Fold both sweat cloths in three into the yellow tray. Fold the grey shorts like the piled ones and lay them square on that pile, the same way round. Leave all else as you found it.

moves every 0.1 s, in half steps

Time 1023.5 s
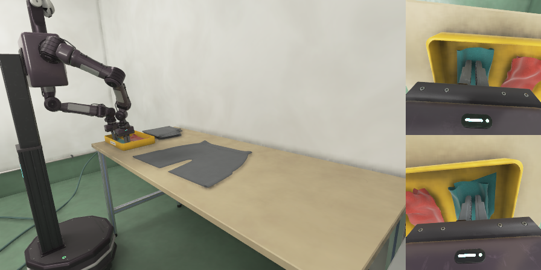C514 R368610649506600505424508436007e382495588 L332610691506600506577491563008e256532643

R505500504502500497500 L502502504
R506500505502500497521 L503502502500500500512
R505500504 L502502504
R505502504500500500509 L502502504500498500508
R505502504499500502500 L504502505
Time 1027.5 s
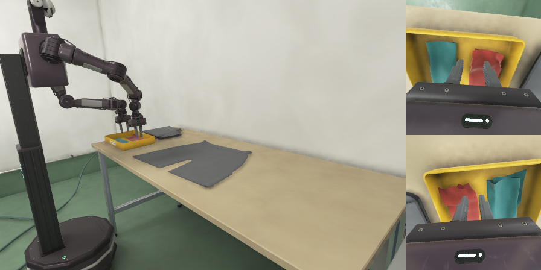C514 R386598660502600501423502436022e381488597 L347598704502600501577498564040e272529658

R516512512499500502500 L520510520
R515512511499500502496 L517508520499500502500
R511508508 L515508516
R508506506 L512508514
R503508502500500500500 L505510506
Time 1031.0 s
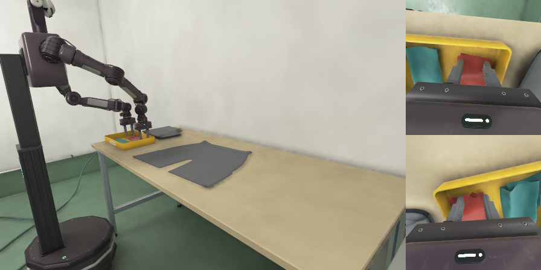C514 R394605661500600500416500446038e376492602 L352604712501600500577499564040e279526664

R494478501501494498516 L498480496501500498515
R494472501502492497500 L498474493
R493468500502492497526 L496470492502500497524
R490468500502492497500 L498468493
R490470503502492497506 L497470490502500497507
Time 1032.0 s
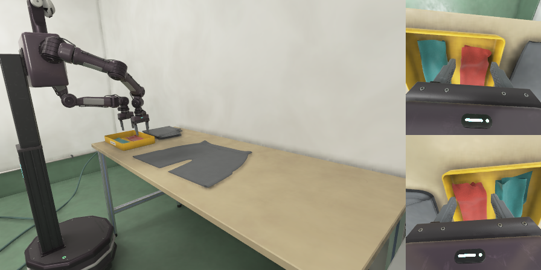C514 R392593662504600503423505436070e383486596 L352593709504600504577495564070e273528662

hold
R497498498500500500503 L498498499498498499500
R501494496500502500500 L503492500500492497500
R505488494500502500504 L508486499500486497503
R509484492501502498500e507486500 L511480498501482496500
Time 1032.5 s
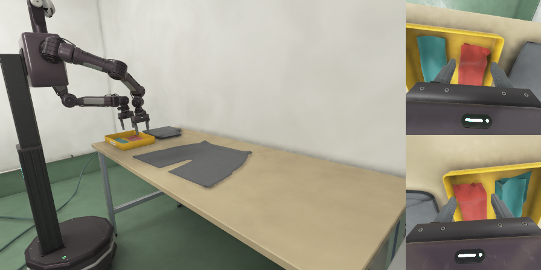C514 R392592662504600503423505437070e384485595 L353592709505600503573494568070e274528662

R510482490501504498506e508484499 L511478498499480494506
R512480491500504500500e506490495 L512478497499478494500
R510480490500504500503 L514476498499476494503
R513478489501504498500 L517474497499474494500
R513478489501504498500 L517474497499476494500
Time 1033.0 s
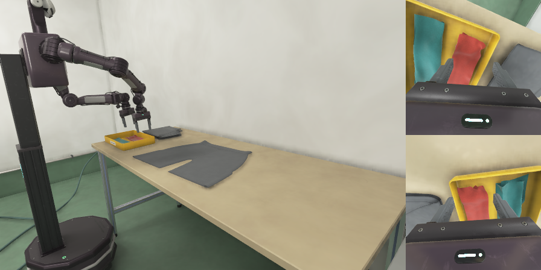C514 R396587659505600504421506439079e387482592 L357585709509599504556492582079e276528661

R508486493 L510484497498486496500
hold
L497498500500498500500e495500506
R496498499500500500503 L497498500500500500503e490500510
R501492496500502500500 L500492500500492497500e497498508
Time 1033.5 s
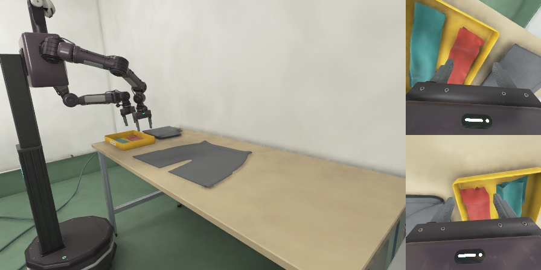C514 R397585659505600504420506440079e387481591 L359583709510599504550492586079e275528662

R509484492500504500506 L511480498499480494506e508496503
R515478486500504500500 L518474499499472494500
R518478486501504498504 L522470497499468492503
R517478487501506498500 L522470497499468492500
R517478487500506500503 L520472497499468492503
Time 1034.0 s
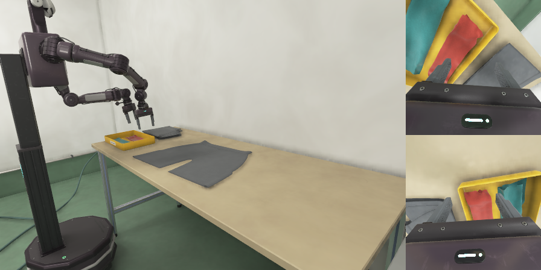C514 R401581656506600504418507444089e390478587 L364577708515599506526490596088e277527662

R515478489500506500500 L520474497499466492500
R517480487501506498504 L520474500499466492504
R515480486501504498500 L520474500498468493500
R515482486500504497503 L521476498498468493503e514494508
R517484487498506499500 L521478498499468492500
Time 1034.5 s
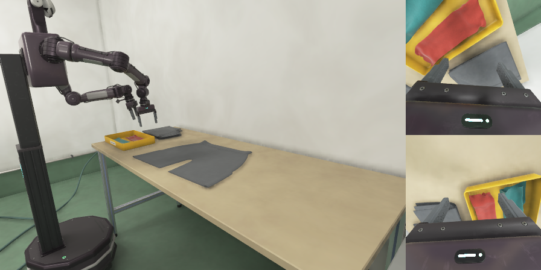C514 R406575653507600504415508448099e391476583 L371570708520598510494492599098e280525663

R517484487500506500503 L517478500499468492503
R515484489501506498500 L518480499499468492500
R514488488501504498500 L518482499498470493503
R514488488501504498500 L518482499498472493500e515490506
R513488489500504500505 L516482499500472493500e512490507
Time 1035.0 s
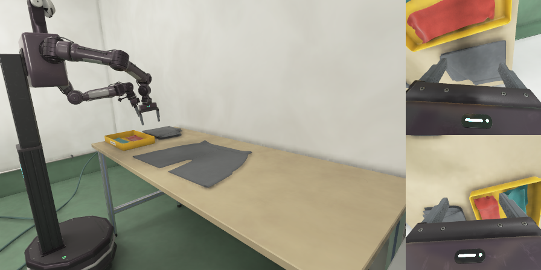C514 R411572649508600504413509452102e393474579 L377565707523596514464495593105e284524664

R512490491500504500500 L513486499500472493500e516490505
R512490491501504498500 L513486499498474493504e516490505
R510492490501504498500 L513486499498478493500e515490506
R509492492500504500504 L513488499499480494500
R506492492500504500500 L510490500499480494500
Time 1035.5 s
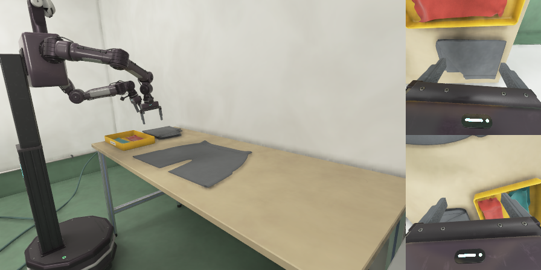C514 R415570647508600505411510456110e393473577 L381562707525595519443498582109e286522665

R508494493 L507490500498482496500
R504496495 L503492500500488497500
hold
hold
hold
hold
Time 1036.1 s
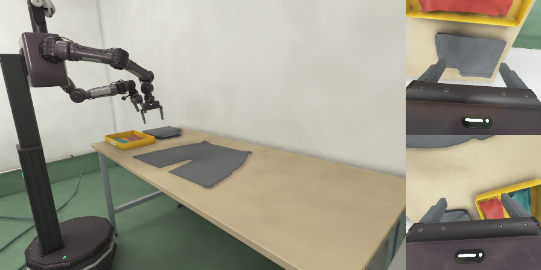C514 R417569646509600505410510457110e393472576 L383561707525595521436500577109e288521665

hold
hold
L496498502
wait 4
Le497500508
Le491504513
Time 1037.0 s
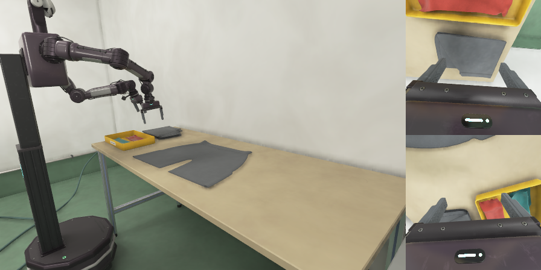C514 R417570646509600505410510457110e393472576 L383561707525595521436500577109e287521666

R494496501 Le491502513
hold
R497498500 Le498500506
hold
hold
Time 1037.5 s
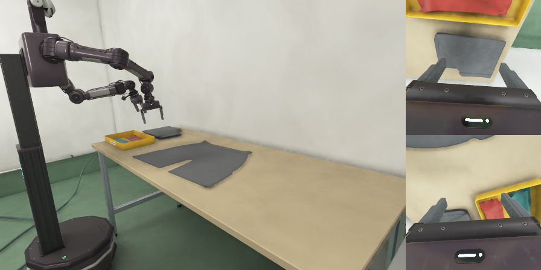C514 R417569646509600505410510457110e393472576 L383561708525595521436500577109e284522669

hold
hold
B502499496
B505497488
B510494478
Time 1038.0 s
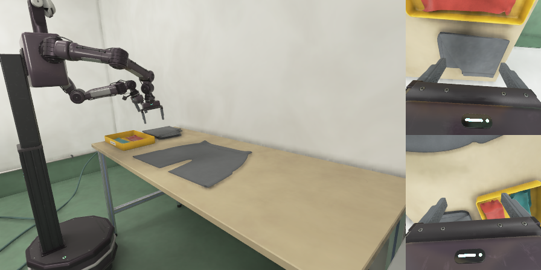C514 R419569643509600504409510459110e394472574 L386561705526595520438500578109e286522669

R501500498500502500500 B515491468
B519487459
R502500497500500500500 L502500497 B523484451
B526483444
B529481437
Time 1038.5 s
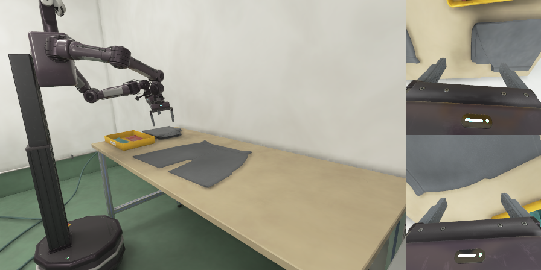C514 R440569616510600502403510476110e402472556 L419561683529595515453500588109e311522666

B531478431
B533477426
B534476423
R497500498 B535475421
B535475421
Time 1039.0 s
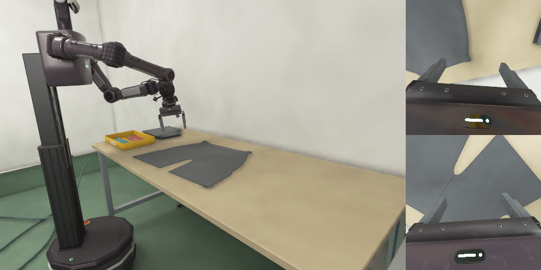C514 R460570567510600499401510505110e406472520 L460561637532595506481500598109e351522652

B535475421
B534476424
B533477427
B531478430
B529480436
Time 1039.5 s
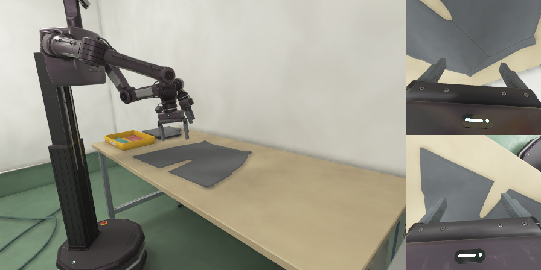C514 R466570515509600497406510533110e401472485 L486561582532595497509500600109e385522627

B526483443
B522485451
B519488458
B515491467
B511493477
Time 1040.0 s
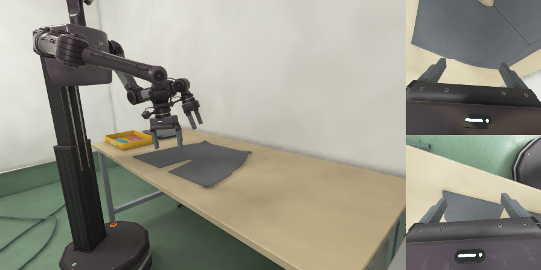C514 R463570485509600496413510548110e393472464 L493561548531595492525500597109e403522607

B506496487
hold
hold
hold
hold
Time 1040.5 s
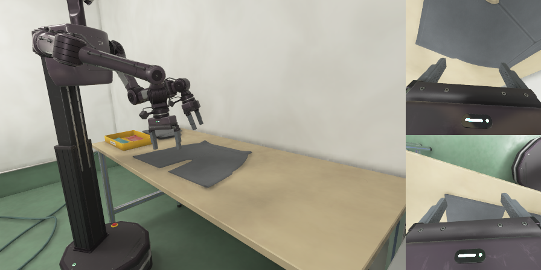C514 R462569483509599495413510549110e392472462 L493561546531595491526500597109e405522604

hold
R491498516 L501498513500496500500
R481494533500502500495 L499496529500492500496
R475492544500504500500 L498496540500488500500
R473492550502504501491 L497494545498488499493
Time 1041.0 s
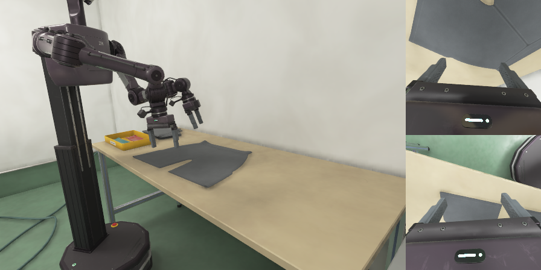C514 R458569490508600495414510551110e391473461 L493560552532595493520500598105e404523607

R471492553502504501500 L499496549501486498500
R470492555502504501489 L501496550501486498496
R467492558502504501500 L502496551500484500500
R464492563502504501496 L500496554500482500495
R463490567502506501500 L500496557501482498500
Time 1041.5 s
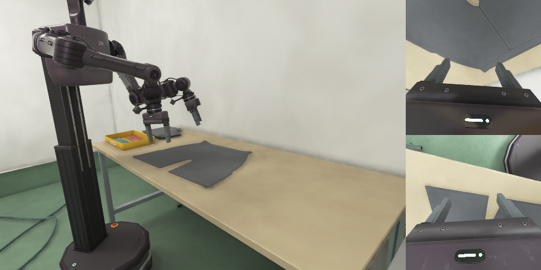C514 R450567506507600497416508554093e391474462 L494560566533594499505500600092e403525615

R462490569502506501495e520492517 L501494560501482498496
R461490573502504501500e528480523 L500494564500482500500
R460490575502504501495e526480522 L499496566500480500495
R457492575502506501500e530480530 L500496564501480498500
R458490574502506501495e531482532 L501494566501480498495
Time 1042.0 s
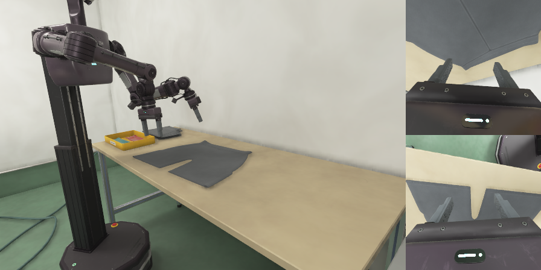C514 R440564526507600498419507559079e398470468 L495559583534594505486499599079e402526624

R457490575502506501500e533480536 L500494567500480500500
R456490577503506502495e532486541 L499494566500480500495
R458490578503506502500e531490545 L499492566501480498500
R457490575502504501495e532486551 L500494567501478498495
R457490575502504501500e533478556 L500494567501478498500
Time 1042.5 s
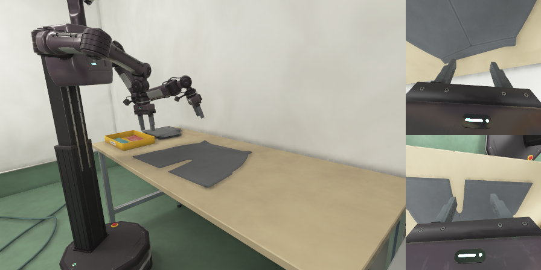C514 R429562547506600499423505563068e407466480 L496557601533594512467499594068e401526632

R457490575502506501496e530480557 L500494564501480498495
R457490572502506501500e525494558 L498494563501480498500
R458492571503506500495e520502554 L497494562500480500496
R459492569504506501500e518494560 L498494560500482500500
R460490568503504502496e517486562 L499494556501482498496
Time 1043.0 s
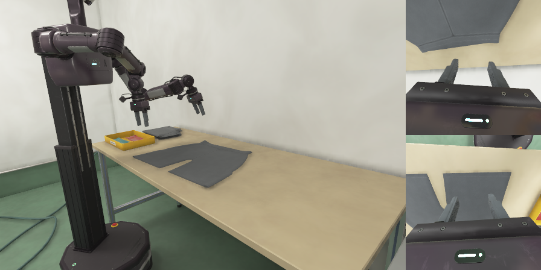C514 R418560567505600502426502568055e414463497 L496556619531593518450500587056e400526639

R462490562502504501500 L500494554501482498500
R463492560502504501496 L498494553501482498496
R466492557502504501500 L498494550501484498500
R468492554503504500500 L498494546501486498497
R470494548503504500500 L498494540500486500500
